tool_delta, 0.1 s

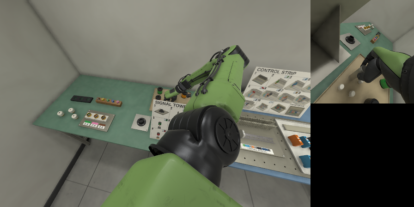R 105 654 483, 0 100 0, -100 0 -2, 8, tips 15 31 123, 16 64 124, 6 43 68, -10 41 60. Base. Head -52 54. Camera 753, 0 81 59, 100 0 0

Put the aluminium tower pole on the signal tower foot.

R500500500500500500492t501514496i502487496m500500497r500501497 B500500500 E501500
